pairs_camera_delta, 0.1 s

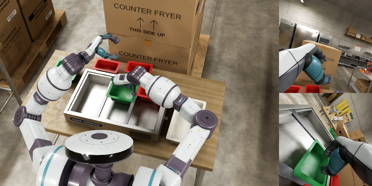R -97 -46 1995, 12 24 96, -96 -22 17, 44, tips 22 27 153, 30 89 154, 6 94 154. L -122 -229 1670, 84 10 53, 4 97 -25, 61, tips 22 -17 153, 30 -98 155, 6 -99 155. Base. Camera 1678, -2 -62 -78

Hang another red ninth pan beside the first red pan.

R: position x=+40 y=+0 z=-34 rotation rx=-1.0 ry=+0.0 rz=+0.0 grip=+10 thumb thumb_x=+0 thumb_y=-6 thumb_z=+1 index index_x=+0 index_y=+7 index_z=+1 middle middle_x=+0 middle_y=+0 middle_z=+0 | L: position x=+10 y=+0 z=+41 rotation rx=+4.9 ry=-0.7 rz=+8.7 grip=-7 thumb thumb_x=+0 thumb_y=-8 thumb_z=-1 index index_x=+0 index_y=+6 index_z=-1 middle middle_x=+0 middle_y=+2 middle_z=+0 | base forward=+0 left=+0 turn_left=+0.0
